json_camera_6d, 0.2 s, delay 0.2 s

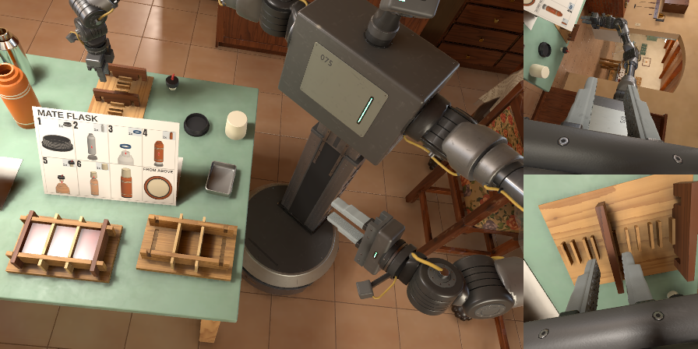R -542 -343 1422, -14 49 86, 7 -86 50, 27. L 143 71 784, -68 -55 48, 7 -71 -70, 32. Camera 1286, 14 -49 -86
{"right": {"position": [-0.542, -0.343, 1.422], "rotation": [-0.989, -0.125, -0.084, 0.066, -0.862, 0.503], "gripper": 0.027}, "left": {"position": [0.143, 0.071, 0.784], "rotation": [-0.728, 0.445, -0.521, 0.071, -0.708, -0.702], "gripper": 0.032}}

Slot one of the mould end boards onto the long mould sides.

{"right": {"position": [-0.544, -0.344, 1.429], "rotation": [-0.988, -0.128, -0.091, 0.065, -0.862, 0.502], "gripper": 0.027}, "left": {"position": [0.143, 0.071, 0.784], "rotation": [-0.728, 0.445, -0.522, 0.072, -0.708, -0.703], "gripper": 0.032}}
